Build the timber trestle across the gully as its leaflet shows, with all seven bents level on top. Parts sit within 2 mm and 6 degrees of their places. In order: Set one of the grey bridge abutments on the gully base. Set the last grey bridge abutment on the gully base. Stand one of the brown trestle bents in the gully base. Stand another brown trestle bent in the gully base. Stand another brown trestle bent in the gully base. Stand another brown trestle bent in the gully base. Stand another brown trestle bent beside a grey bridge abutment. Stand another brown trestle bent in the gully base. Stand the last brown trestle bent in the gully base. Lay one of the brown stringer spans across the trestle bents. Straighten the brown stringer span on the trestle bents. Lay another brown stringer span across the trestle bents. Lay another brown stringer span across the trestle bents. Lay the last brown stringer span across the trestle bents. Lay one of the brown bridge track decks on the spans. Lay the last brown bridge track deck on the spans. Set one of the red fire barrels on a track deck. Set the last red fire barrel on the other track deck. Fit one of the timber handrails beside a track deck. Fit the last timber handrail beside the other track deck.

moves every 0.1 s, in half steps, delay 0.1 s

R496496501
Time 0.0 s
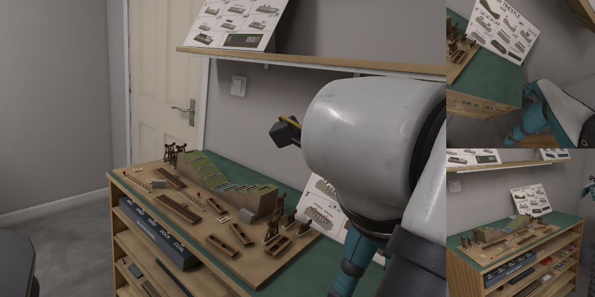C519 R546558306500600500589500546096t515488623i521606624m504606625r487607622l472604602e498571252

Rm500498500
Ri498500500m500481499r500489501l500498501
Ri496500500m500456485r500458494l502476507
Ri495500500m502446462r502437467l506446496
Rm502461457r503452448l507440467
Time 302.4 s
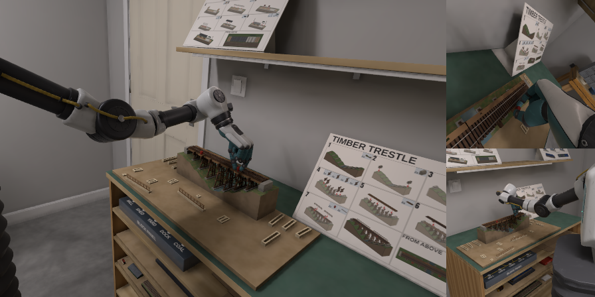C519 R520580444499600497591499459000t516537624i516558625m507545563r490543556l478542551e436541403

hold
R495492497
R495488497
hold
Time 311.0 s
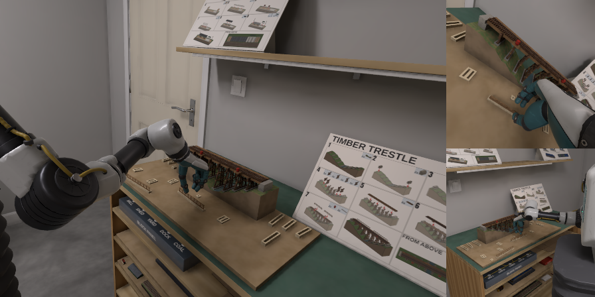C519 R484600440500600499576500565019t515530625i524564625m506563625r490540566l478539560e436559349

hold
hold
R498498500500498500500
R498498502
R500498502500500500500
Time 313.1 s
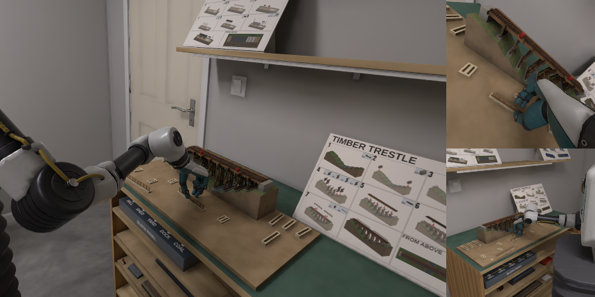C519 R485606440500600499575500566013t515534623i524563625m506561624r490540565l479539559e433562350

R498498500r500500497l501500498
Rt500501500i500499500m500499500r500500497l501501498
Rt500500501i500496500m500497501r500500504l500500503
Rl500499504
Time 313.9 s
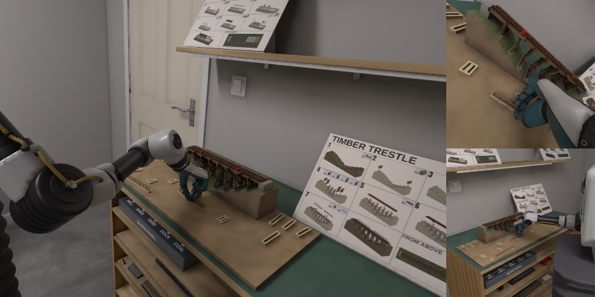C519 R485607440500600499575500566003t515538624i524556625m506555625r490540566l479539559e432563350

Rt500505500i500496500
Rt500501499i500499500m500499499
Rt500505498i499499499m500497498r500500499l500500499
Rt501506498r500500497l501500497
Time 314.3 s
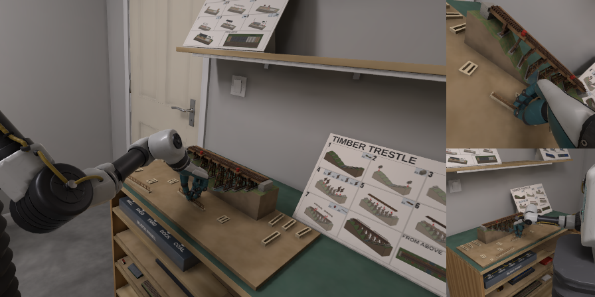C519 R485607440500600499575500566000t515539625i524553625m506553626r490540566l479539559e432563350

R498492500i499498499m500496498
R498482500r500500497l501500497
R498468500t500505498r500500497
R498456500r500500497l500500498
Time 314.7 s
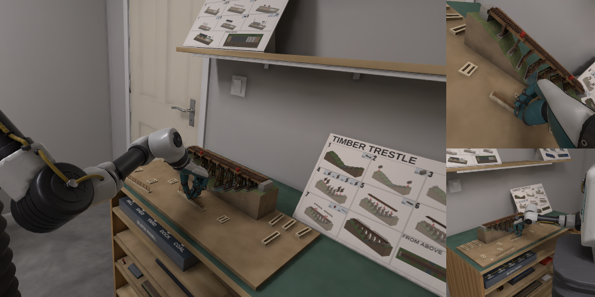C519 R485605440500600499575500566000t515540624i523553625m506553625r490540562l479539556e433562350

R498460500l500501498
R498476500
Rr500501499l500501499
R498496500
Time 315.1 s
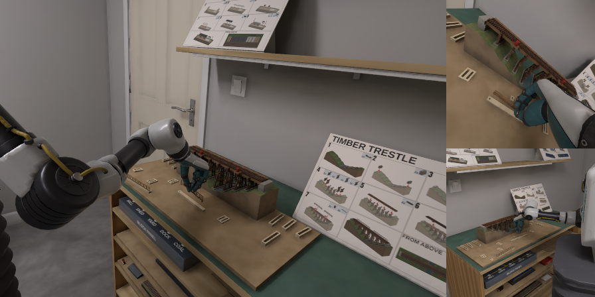C519 R485600440500600499575500566000t515540624i523553625m506552625r490540559l479540554e436559349

hold
R498494500r499501499l500501499
R500480500
R504460501
R517434505502498500500
R534416511502496498500
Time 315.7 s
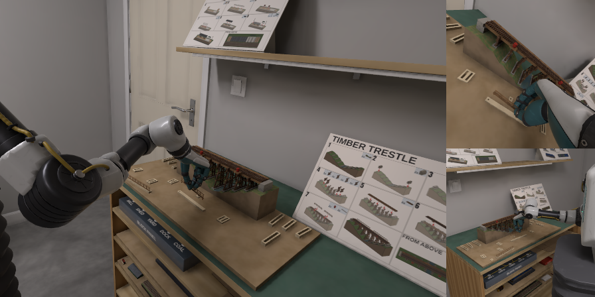C519 R485597440500600499575500566000t515540624i523553625m506552625r490541559l478541553e438557348

R557412515502494498500
R577418522504494497500
R591434526504492497500
R602446528503492495500
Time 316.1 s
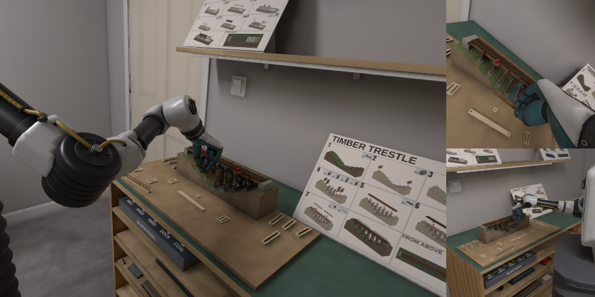C519 R496581442501600501573498568000t515540624i523553625m506552625r490541558l478541553e447547351

R606462527505490495500
R608474529505490495500
R600490526505490495500
R583506523503492495500
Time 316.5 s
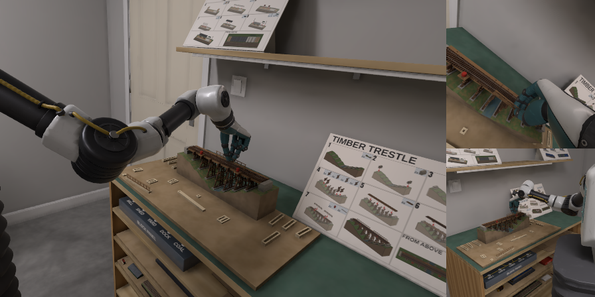C519 R517573448503600504569495572000t515540624i523553625m506552625r490541558l478541553e449544367

R553522514
R523526506501498496500
R504518501
R498506498
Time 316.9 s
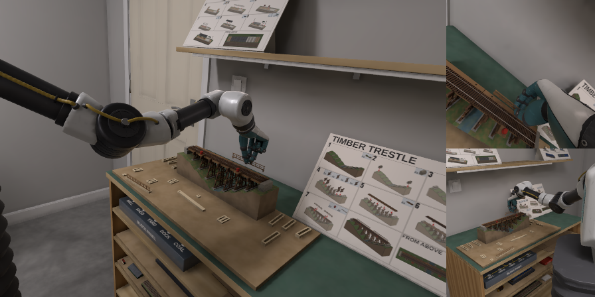C519 R529577452504600506566493575000t515540624i523553625m506552625r490541558l478541553e448540381

hold
hold
hold
hold
R495496497
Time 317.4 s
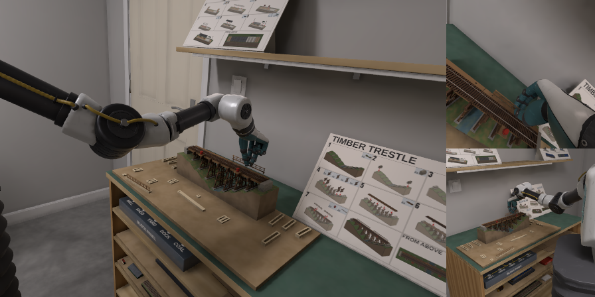C519 R529578452505600506566492575000t515540624i523553625m506552625r490541558l478541553e447541382

hold
hold
hold
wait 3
R495496497502500498500
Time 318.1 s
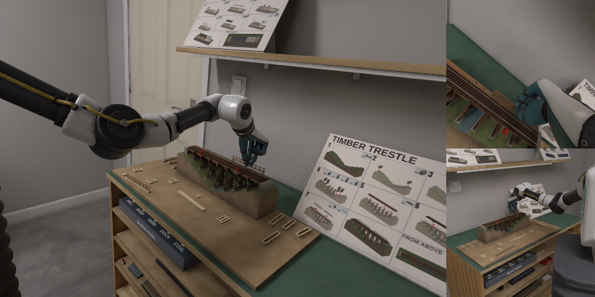C519 R529578452505600506566492575000t515540624i523553625m506552625r490541558l478541553e447541381

R493498497503500495500
R493498497505498495500
hold
R498498498
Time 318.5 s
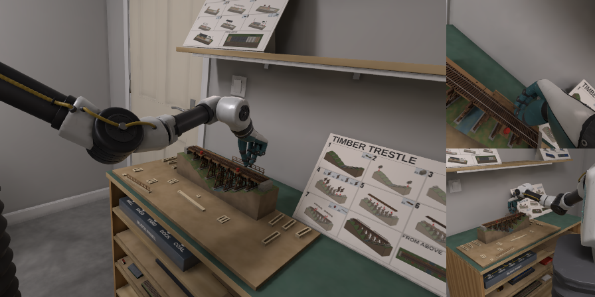C519 R529578452508599508565489575000t515540624i523553625m506552625r490541558l478541553e447542379

R496502499
R496502499
R496502499
R498500498
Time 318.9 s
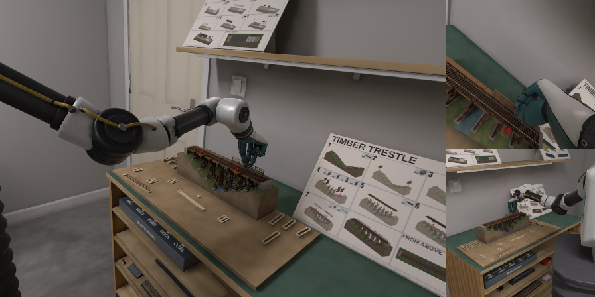C519 R529579452508599509565489575000t515540624i523553625m506552625r490541558l478541553e447542378

R496500499
R496500499
R496502499
hold
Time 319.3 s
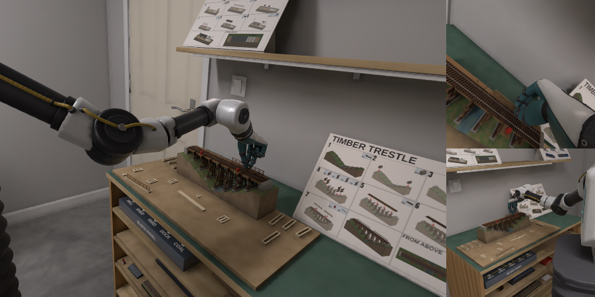C519 R529580452508599509565489575000t515540624i523553625m506552625r490541558l478541553e447543379

hold
hold
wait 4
Rt500504499i500499500m500498500
Rt500501500m500499500
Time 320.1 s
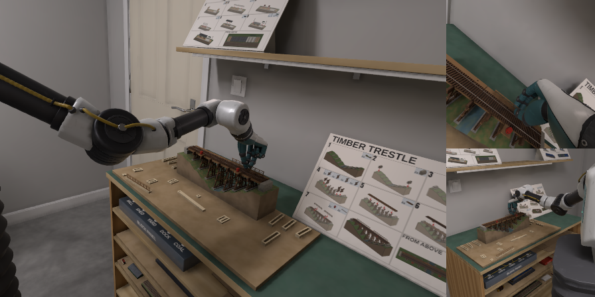C519 R529581452507599509565489575000t515540624i523553625m506552625r490541558l478541553e447543379

R496494499t500499500i500501500m500501500
R495492497t500497500i500503500m500503500
Rt500495500i500505500m500505500
R498490498t500494500i500505500m500507500r500500502l500498502
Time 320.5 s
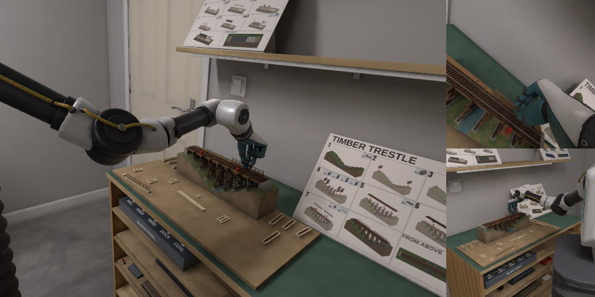C519 R529580452508599509565489575001t515538624i523555625m507554625r490541558l478541553e447543379

R498476498r500500504l500498503
R494462499t500493500i500504500m500506500l500499502
R478456500t500497500r500501503l501500502
R456464501i500503500r500500502
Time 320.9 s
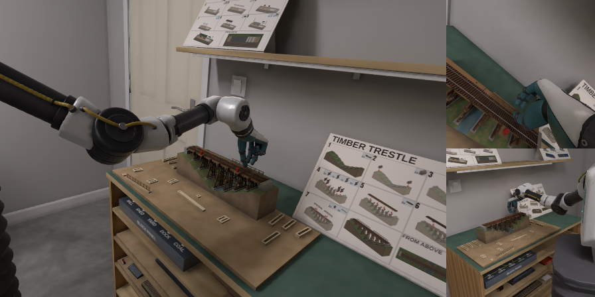C519 R529577452508599509565488575014t515532624i523560625m507561625r490541562l478539555e448542378

R426478504498500502500r500500502l500500502
R400490508496500503500l500500502
R384502511496500503500r500500502
R376510512497500505500r500499501l501500502
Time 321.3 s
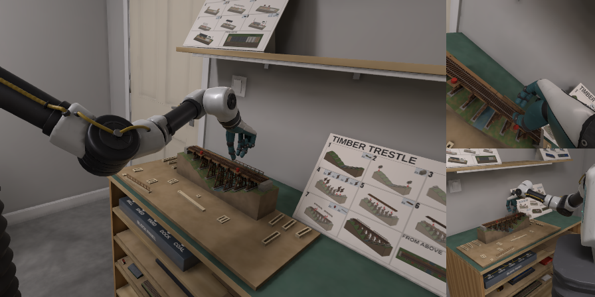C519 R517573453507599508565490575018t515530624i523563625m507563625r490541564l478539558e447545370

R376518510497500505500r500499501
R376522512497500505500r500499501
R378524512497500505500
R378526512497500505500
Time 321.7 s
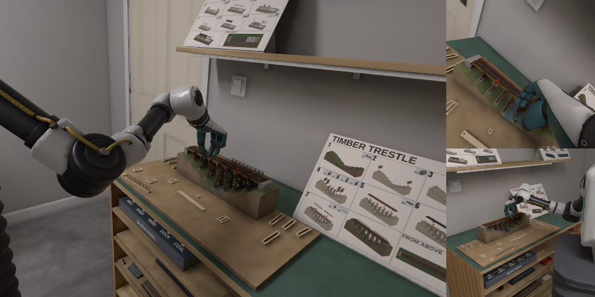C519 R493576454505600506565492575018t515530624i523563625m507563625r490540566l479539559e442553363

R380528511496500503500
R380530511496500503500
R383532513496498503500
R385536513495498505500
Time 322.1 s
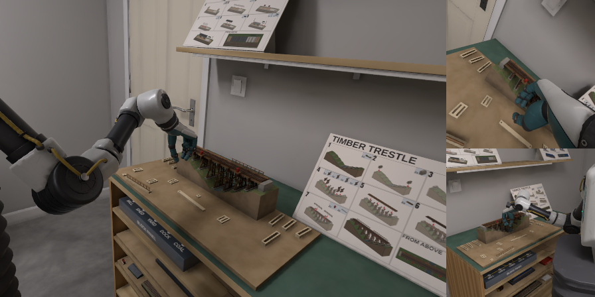C519 R470582456504600504566495575018t515530624i523563625m507563625r490540566l479539560e428566366

R384540511
R386542510496500503500
R400548510496500503500
R416550509
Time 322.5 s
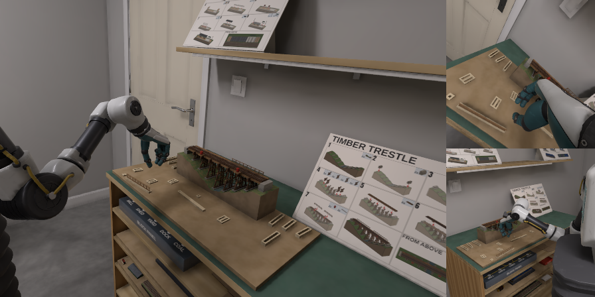C519 R448590458501600501565498576018t515530624i523563625m507563625r490540566l479539560e405577373

R446548505
R474540500
R492522499
hold
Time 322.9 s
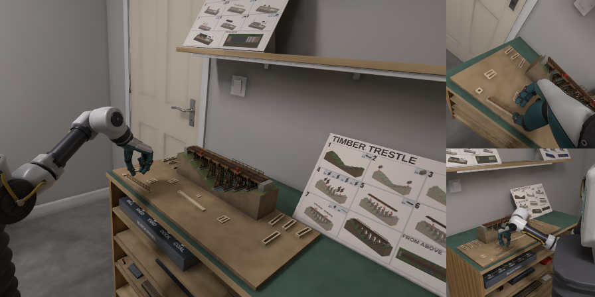C519 R436599459501600500565500576018t515530624i523563625m507563625r490540566l479539560e389581374

hold
hold
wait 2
R500498502
hold
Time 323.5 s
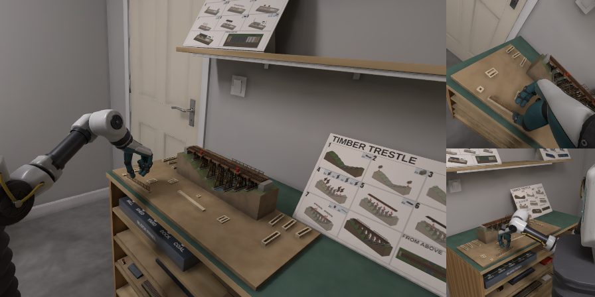C519 R436600459500600500565500576018t515530624i523563625m507563625r490540566l479539560e389581373

hold
R498496500
hold
hold
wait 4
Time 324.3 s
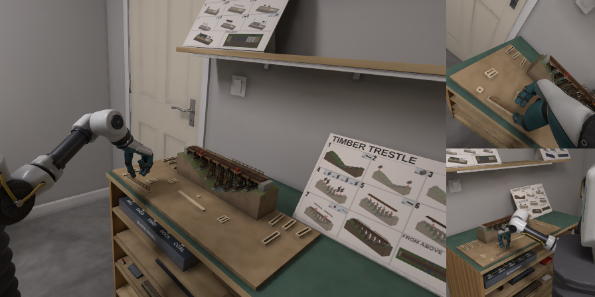C519 R436601460500600500565500576018t515530624i523563625m507563625r490540566l479539560e389581374

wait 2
R498510498t500502500i500499500m500498500
R498524498t500506499i500498500m500497499r500500497l500500498
R498532498t500502500i500499500m500499500r500500499l500499500
R498526500t500505499i500497499m500497499r500500498l500500499
R496518501t500498500i501500500m500501500r500500502l500500501
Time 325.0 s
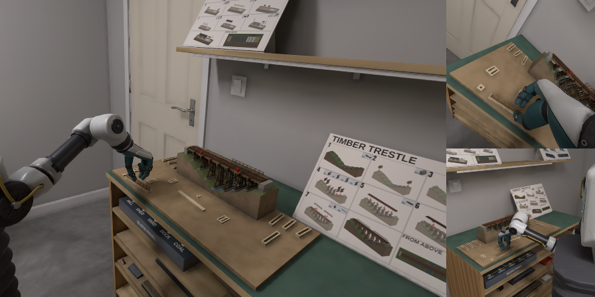C519 R436604460500600500565500576013t515534624i523562625m507561625r490540565l479539559e388581372

Rt500497501
Ri500501501
hold
Rt500505500i500495500m500496500
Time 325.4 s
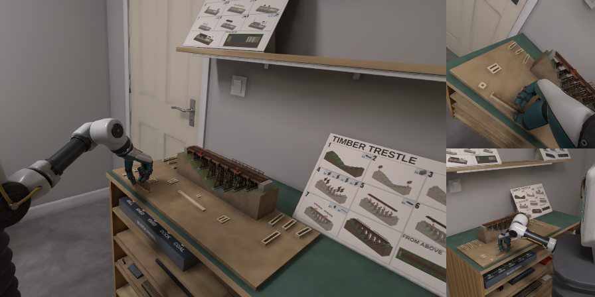C519 R436607460500600500565500576016t515532625i524562626m507562625r490540566l478539559e388581372

Rt500506500i500494500
Rt500506500i500494500m500496501
Rt500505500i500494500m500496501
Rt500505500i500494500m500495500
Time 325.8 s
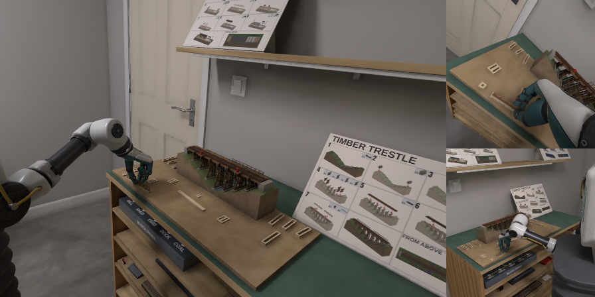C519 R436607460500600500565500576004t515538625i524556626m507558626r490540566l478539560e388581372

Rt500505500m500494500
R500492498t500504499i499497499m500498499r500500499
R500482498t501507497i498496498m499498498r500500497l501500498
R498468500
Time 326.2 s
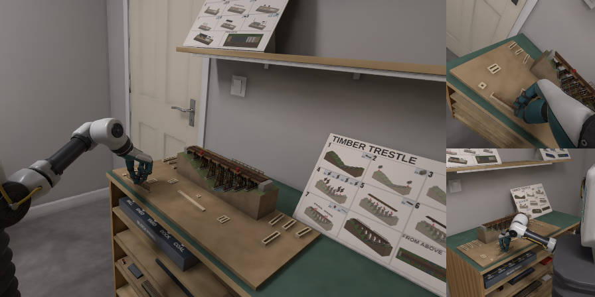C519 R436606460500600500565500576000t515540625i524553626m507554626r490540566l478539559e388581372

R498456500t500509497i499494498m500496498r500500497l501500497
R498460500r500500497
R498474500498500500500r500500497l500500498
Rt501508498r500500497l500500498
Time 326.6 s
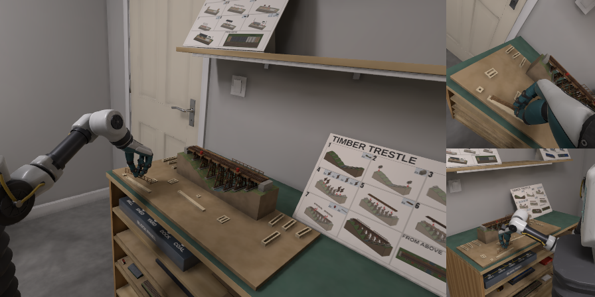C519 R436600459500600500565500576000t514541624i524552626m507554625r490540562l479539556e389581373

hold
Ri499496499r500501498l500501498
hold
hold
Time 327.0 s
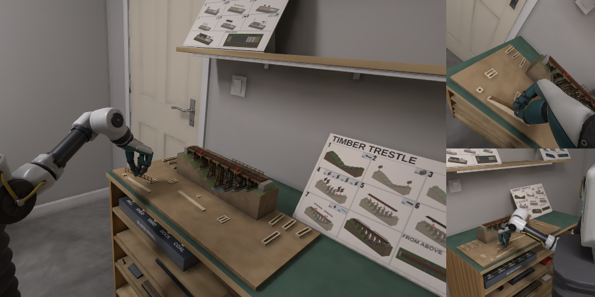C519 R436599460500600499565500576000t514541625i524552626m507554625r490540559l478540554e389581374

R504484501t502509497m499496499r500502499l500501499
R513468506502502500500
R535450515502504500500
R552442522502506500500
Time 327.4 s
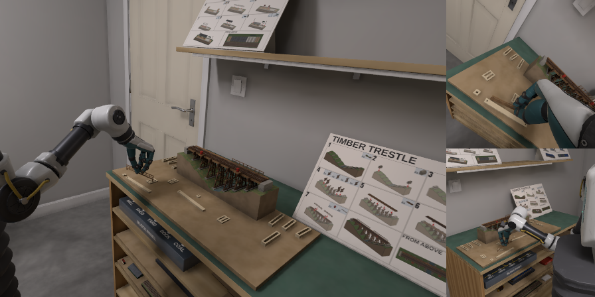C519 R438596460500600500566500575000t515541625i524552626m506554626r490542558l478541553e391580375

R572440529502508498500
R580442532504508497500
R587444535504510497500
R591446536504510497500
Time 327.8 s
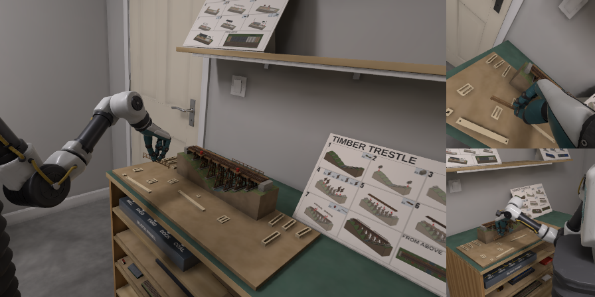C519 R452585466501600502569498572000t515541625i524552626m506554626r490542558l478541552e404575382

R591452536504510497500
R593454536504510497500
R593460536504510497500
R595462537506510497500
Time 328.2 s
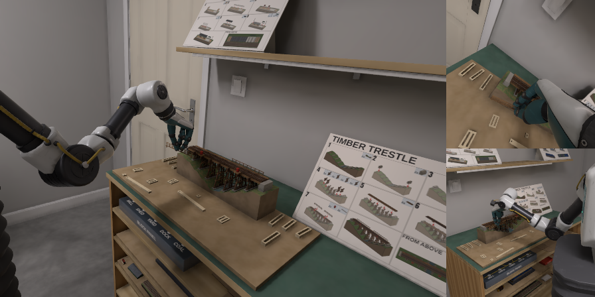C519 R471577474502600503574496567000t515541625i524552626m506554626r490542558l478541552e417566391

R597470537505510495500
R595480535503510495500
R582496531503510495500
R563512526
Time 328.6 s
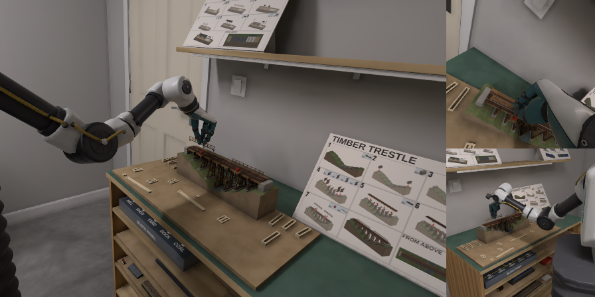C519 R490572481504600505578494562000t515541625i524552626m506554626r490542558l478541552e425555400

R537524516504504497500
R515528506
R502520500
hold
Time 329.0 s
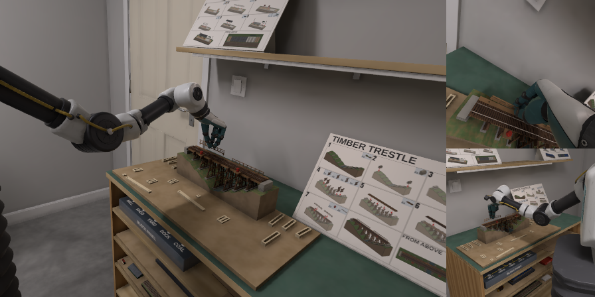C519 R497577484504600507580493560000t515541625i524552626m506554626r490542558l478541552e427549405

R496498499500500498500
hold
hold
hold
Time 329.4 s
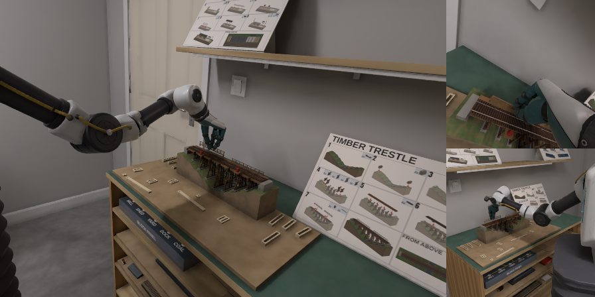C519 R497578484505600506580492560000t515541625i524552626m506554626r490542558l478541552e426550405

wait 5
R497496496
Ri498495498m500495498
hold
hold
hold
hold
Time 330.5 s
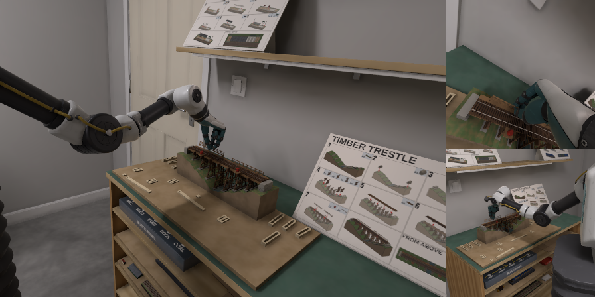C519 R497578484505600507580492560000t515541625i524551626m507554626r490542558l478541552e426550405

hold
R496496499500500498500
R494496501499500494500
R494498501499500492500
hold
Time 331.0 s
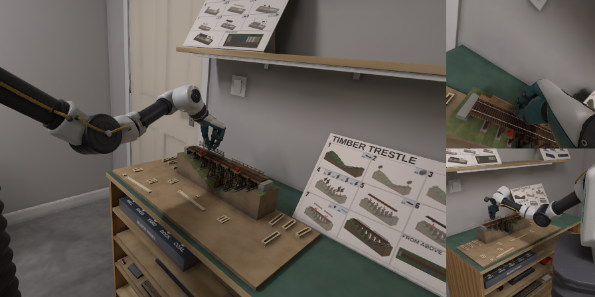C519 R497578484507600506580491560000t515541625i524552626m507554626r490542558l478541552e426551405

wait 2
R498496498
R498500498
R498502498
R496504499
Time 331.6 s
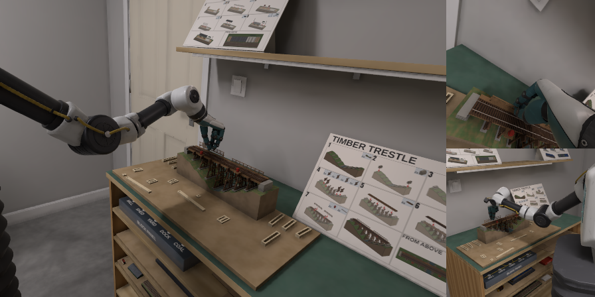C519 R497578484509599506580489560000t515541625i524552626m507554626r490542558l478541552e425551405

hold
R498500498
R498500498
R498502498
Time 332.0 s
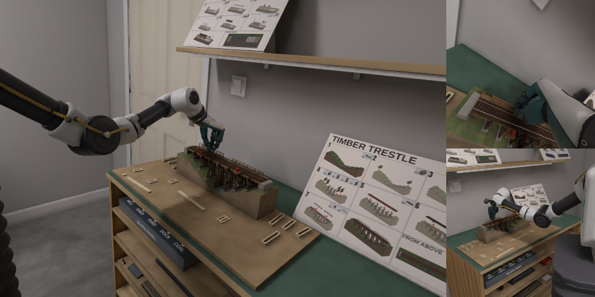C519 R497580484509599506580490560000t515541625i524551626m507554626r490542558l478541552e425552405

hold
hold
hold
Rt501505498i500498499m499497498
R498494498t500501500i500499500m500499500
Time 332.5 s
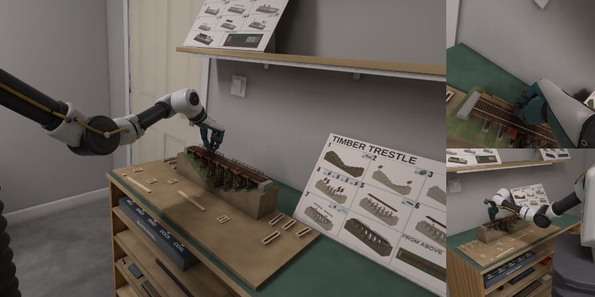C519 R497580484509599506580490560000t515541625i524552626m507554626r490542558l478541552e425552405

R498492498t500499500i500501500m500502500
Rt500497500i500503500m500504500
R498492498t500494499i500507499m500506499r500500501l500500501
R498490498t500493499i500513499m500506499r500499504l500499504
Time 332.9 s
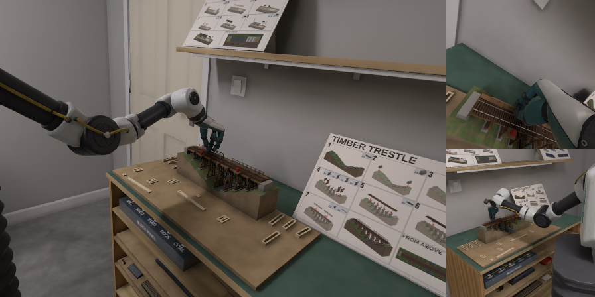C519 R497580484509599506580490560002t515537625i524552626m507557626r490542558l478541553e425552405

R498478498i500512500m500503500r500499504
R496466499t500498500i500504500r499500503l500500503
R493456495t500501500i500498500r500500502l500500502
R486454488498500500500r500500502
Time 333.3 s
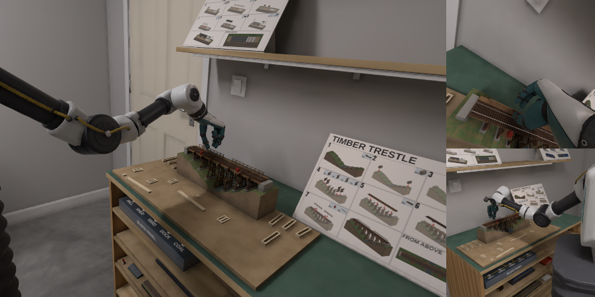C519 R497576484509599506580489560015t515532624i524563626m507561626r490542562l478540557e425551405

R471452472496500503500r500500502
R455450459497500507500r500500502l501500501
R440450445495500509500
R433452436495498509500r500499501
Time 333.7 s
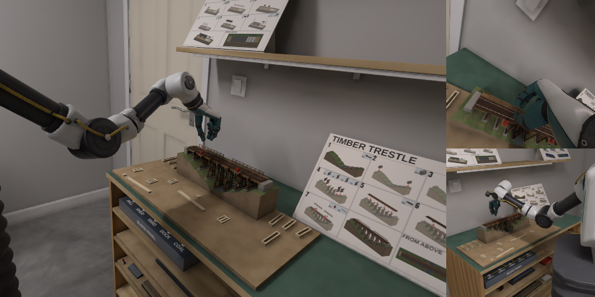C519 R491567479507600504580492560013t515533624i524560625m507561626r490541565l478540558e426552402

R433462436493498509500l500499501
R440472443493500509500r500499501
R453488457
R467500473497500505500
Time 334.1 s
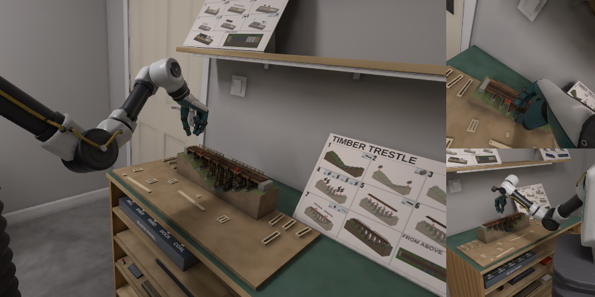C519 R479561467502600501580498560013t515533624i524560625m507561626r490540566l478539559e428557393

R484504486
hold
hold
hold
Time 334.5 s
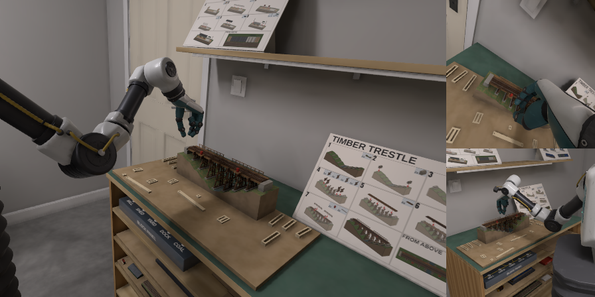C519 R477562465500600500580500560013t515533624i524560625m507561626r490540566l478539559e428559390

R496496499
hold
hold
hold
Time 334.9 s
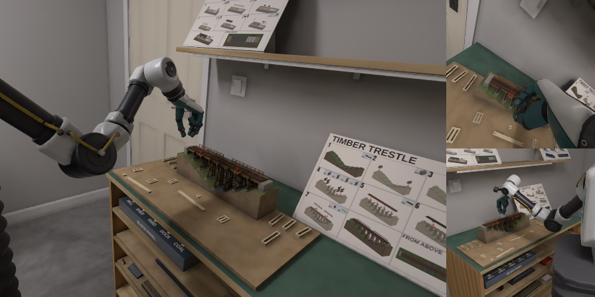C519 R477562465500600500580500560013t515533624i524560625m507561626r490540566l478539559e428559390

hold
hold
R498496498
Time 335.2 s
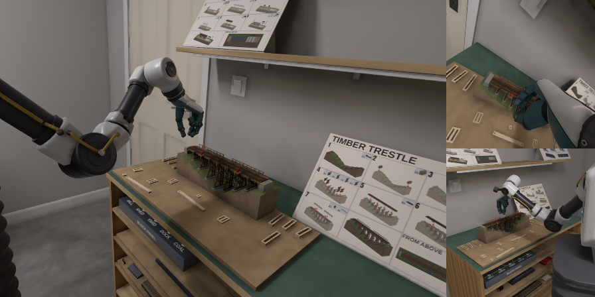C519 R477562465500600500580500560013t515533624i524560625m507561626r490540566l478539559e428559390

done
